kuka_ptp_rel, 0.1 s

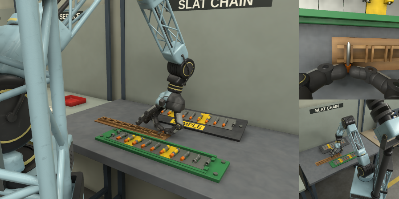R joints 44 38 -8 105 17 48 -109, 480 -437 16, 0 22 -98, 70 69 15, 3, tips 0 -16 158, 30 110 168, 0 10 159, -30 109 168. Torso joints 504. Camera -375 -205 394, 95 -19 -26, -19 -98 2

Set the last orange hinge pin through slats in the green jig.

PTP_REL {A1 -0.05, A2 -0.44, A3 -0.06, A4 -0.04, A5 -0.14, A6 0.45, A7 0.16}
GRIP(0.0)
SET_thumb({thumb_x 0.0, thumb_y 1.0, thumb_z -0.9})
SET_index({index_x 0.0, index_y -1.2, index_z 0.6})
SET_middle({middle_x 0.0, middle_y -1.0, middle_z -1.8})
SET_ring({ring_x 0.0, ring_y -3.1, ring_z 1.7})
